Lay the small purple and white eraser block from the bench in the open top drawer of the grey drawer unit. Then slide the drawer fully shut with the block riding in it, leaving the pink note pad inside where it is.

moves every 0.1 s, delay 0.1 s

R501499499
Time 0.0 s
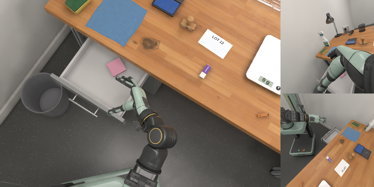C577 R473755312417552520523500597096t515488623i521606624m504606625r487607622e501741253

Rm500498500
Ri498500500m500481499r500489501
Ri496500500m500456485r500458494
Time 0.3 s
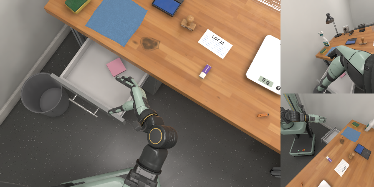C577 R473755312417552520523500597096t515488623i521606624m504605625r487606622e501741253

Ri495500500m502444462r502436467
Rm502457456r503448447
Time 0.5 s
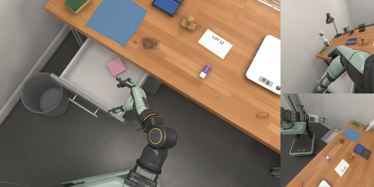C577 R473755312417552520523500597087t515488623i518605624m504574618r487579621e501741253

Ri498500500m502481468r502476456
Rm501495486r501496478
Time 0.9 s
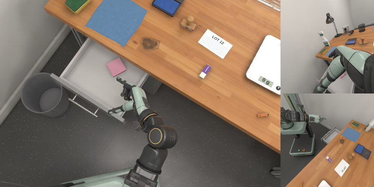C577 R473755312417552520523500597071t515488623i516605624m506543579r490540571e501741253

R501502500
R501508500e500509500
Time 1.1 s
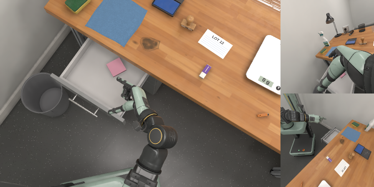C577 R473756312417552520523500597072t515488623i516605624m506544575r490540567e501741253

R501517500e500518500
R501525499e500527500
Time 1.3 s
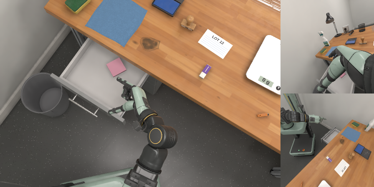C577 R473757312417552520523500597072t515488623i516605624m506544574r490540567e501741253

R501531499e500532499
R501534499e500534499
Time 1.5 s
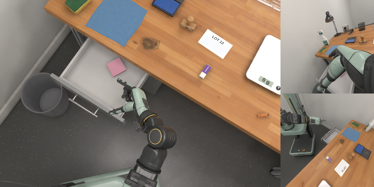C577 R473762312417552520523500597072t515488623i516605624m506544574r490540566e501746253

R501533499e500533499
R501530499e500531500
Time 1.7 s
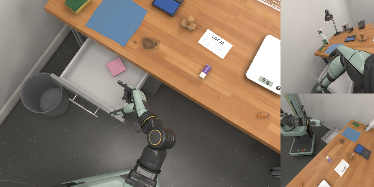C577 R473769312417552520523500597072t515488623i516605624m506544574r490540566e501754253

R501526499e500528500
R501521500e500524500
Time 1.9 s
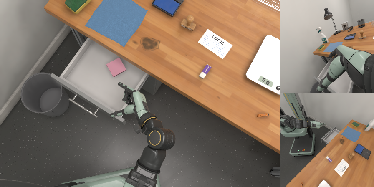C577 R473773312417552520523500597072t515488623i516605624m506544574r490540566e501757253

R501513500
hold
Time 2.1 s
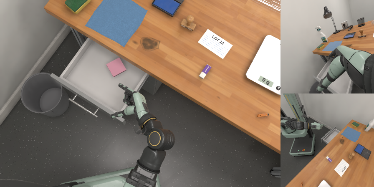C577 R473777312417552520523500597072t515488623i516605624m506544574r490540566e501761253

hold
hold
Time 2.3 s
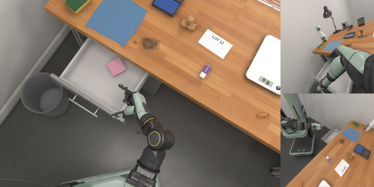C577 R473778312417552520523500597072t515488623i516605624m506544574r490540566e501763253

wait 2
R505499501500503500500t500502501i500498501
R511499504500506499500t500506501i499495501
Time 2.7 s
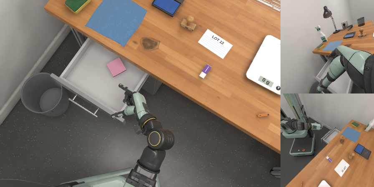C577 R473778312417552520523500597072t515488623i516605624m506544574r490540566e501763253

R521499509499512499500t500509501i499492501
R528499513499516498500t500511501i500490501
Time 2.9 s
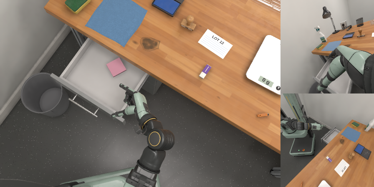C577 R475778312417552522526500597069t515489623i515603625m506544574r490540566e501763253

R533499516499520498500t500511500i500490500
R535499516499522498500t500508500i500489500
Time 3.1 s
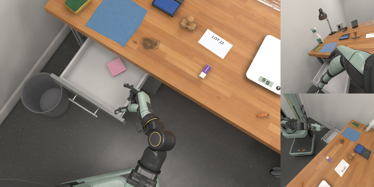C577 R479778315420553528534500594060t515495624i515597625m506544574r490540566e502763252

R536500515499524498500t500504499i500489500
R536500514498524498500t500501498i500489500
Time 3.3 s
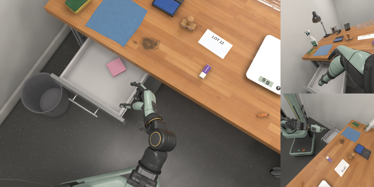C577 R485778318425554538545500589048t515504626i515590625m506544574r490540566e502762252

R534501513498524498500t500505500i500489500
R533501512498524498500t500508500i500495500
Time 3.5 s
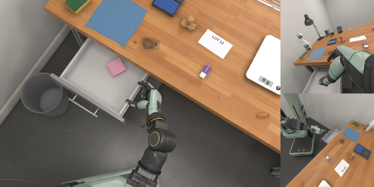C577 R491778321431555547557501582044t515504625i515583625m506544574r490540566e502762252

R532502510499524499500t500511500i500496500
R531503509499525499500t500510500i500498500
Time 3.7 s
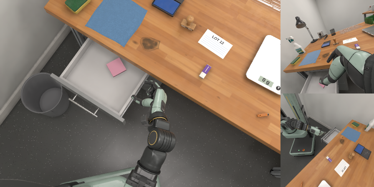C577 R497779323439557555567501574038t515508625i515577625m506544574r490540566e501761252

R530504507499525499500i501489499m500500499r500500499
R529504505499524499500t500498500i500499500m501500500
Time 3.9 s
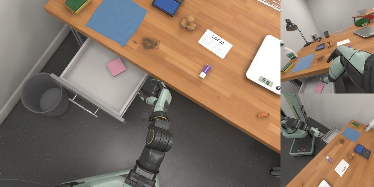C577 R503779325447557563577502564031t515514625i515576625m506544574r490540566e500761253

R528505503500524499500t500499500m500500501
R527505501500524499500t500504499i499500500m500500501
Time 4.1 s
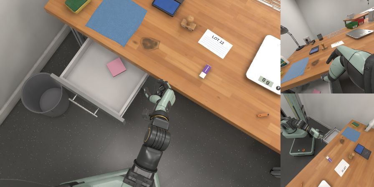C577 R508780327457558569585502552026t515517625i516571625m506544574r490540566e498762254

R526506500500524500500t500504500i500502500
R525507500500524500500i500501500
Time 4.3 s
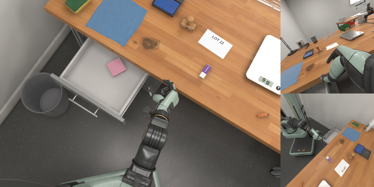C577 R513781327467558574592501540028t515516624i515574625m506544575r490540566e497763255

R526508500499524500500
R525508500499525499500
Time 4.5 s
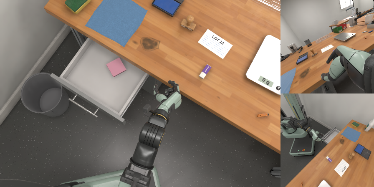C577 R518782327477558578596502527025t515519624i515575625m506544575r490540566e495763256

R525507499499525499500
R525507499499524499500
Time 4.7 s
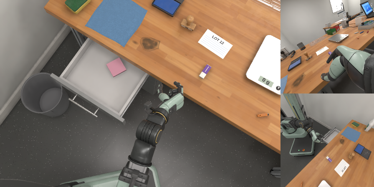C577 R522784327488559580599502513026t515519625i515575625m506544575r490540566e494764258

R525508499499524500500r500500501
R525508500499524500500
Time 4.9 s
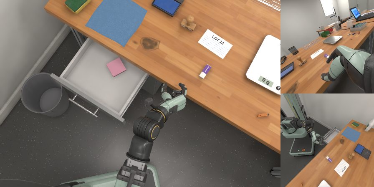C577 R527785327500559581600501499026t515519625i515575625m506544575r490540566e492765261

R524508500499524500500
R525507500499524500500
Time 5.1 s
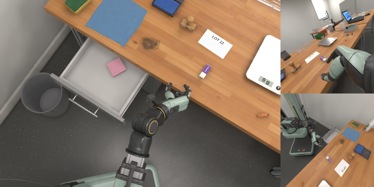C577 R531786327511559580599501486026t515519625i515575625m506544575r490540566e492766265

R525507500498524500500
R524507500498524500500
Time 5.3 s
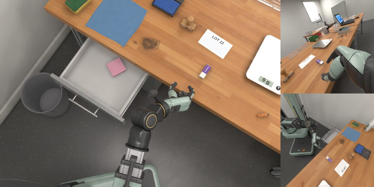C577 R536788327522560577596501472026t515518625i515575625m506544575r490540566e492767270

R522507501498522500500
R519505500499518500500
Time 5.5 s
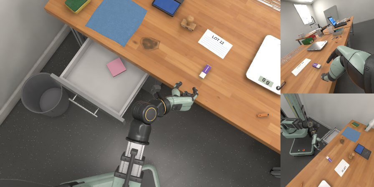C577 R541789327532561573591501459026t515518625i515575625m506544575r490540566e492767276

R514504500499514500500
R510503500499510500500
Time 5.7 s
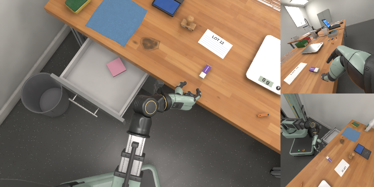C577 R544790327541561568586500448026t515518625i515575625m506544575r490540566e493767281

R506502500
hold
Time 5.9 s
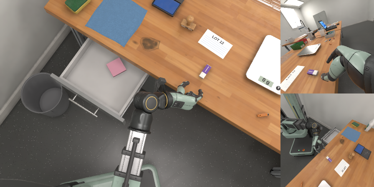C577 R546791327545561565582500443026t515518625i515575625m506544575r490540566e494768284

hold
hold
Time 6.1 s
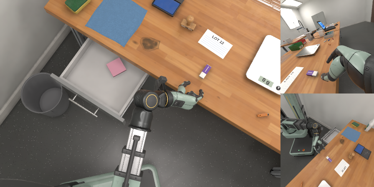C577 R547791327547562564581500441026t515518625i515575625m506544575r490540566e494768285

hold
hold
R501498499
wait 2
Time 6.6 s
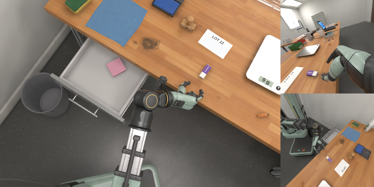C577 R547791327546562564581500441026t515518625i515575625m506544575r490540566e494768285

hold
R505501504
R509504511
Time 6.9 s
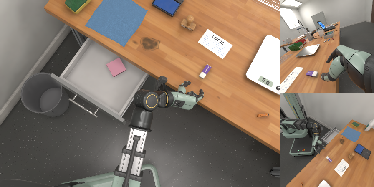C577 R547791327546562564581500441026t515518625i515575625m506544575r490540566e494768285

R516508522
R521512530
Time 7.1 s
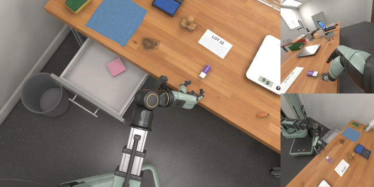C577 R548792328546562564581500441026t515518625i515575625m506544575r490540566e495768286

R524516535
R524518535t500502500i500499500
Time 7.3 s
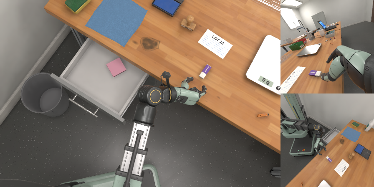C577 R551793333547562564581500441026t515518625i515575625m506544575r490540566e498769291

R520518529t500505500i500496500
R515517521
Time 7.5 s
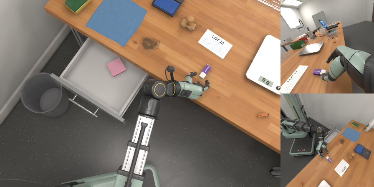C577 R555797339547562564581500441025t515519625i515575625m506544575r490540566e501772297

R510514513t500505500i500496500
R506511508t500505500i500496500
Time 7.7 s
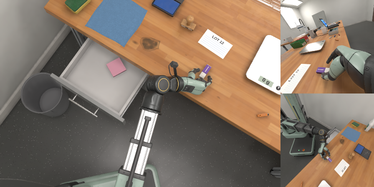C577 R558800344547562564581500441021t515522625i515572625m506543575r490540566e504774302

R503506504t500505500i500496500
Rt500505500i500496500
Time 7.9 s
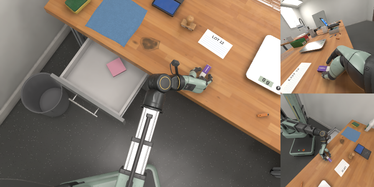C577 R560802346547562564581500441017t515524625i515571625m506543575r490540566e505776304

R501500499t500505500i500496500
Rt500505500i500496500
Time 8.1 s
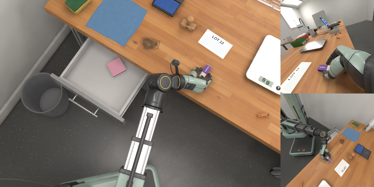C577 R560803346547562564581500441013t516528625i516568625m506543575r490540566e505777304

Rt500505500i500495500
Rt500503500i500495500
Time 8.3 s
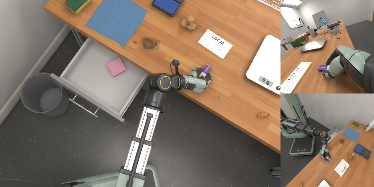C577 R560803346547562564581500441009t516530625i516566625m506543575r490540566e505777304

R500494499t500504499i500496499m500500499r500500499
R500488499t500511496i501490496m500500497r500500497
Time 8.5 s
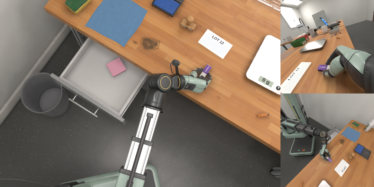C577 R560803346546562564581500441008t516531625i515565626m506543575r490540566e506777304

R497480498t501517494i502484495
R494475496501500501500t501517494i502484495m500500497r500500497
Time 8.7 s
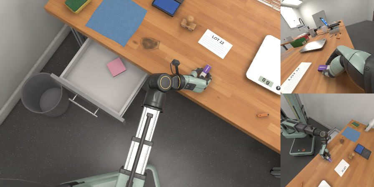C577 R560802346546562564581500441007t515531625i515564625m506544574r490540565e505776304

R487476493501501501500t502517494m500500497r500500497
R482481490501501500500m500500497
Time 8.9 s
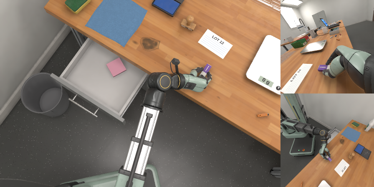C577 R559798345546562564581500441006t515533624i515564625m506544572r490540563e505773304

R482487490m500500497r500500497
R486492492t501516495i503483495m500500497r500501497
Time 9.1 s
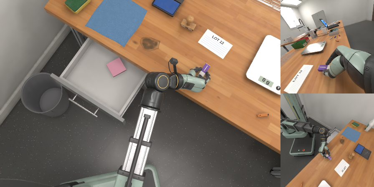C577 R556794344546562564580501441006t515533624i515564625m506544570r490540562e502769302

hold
R497498498m500500497r500501497
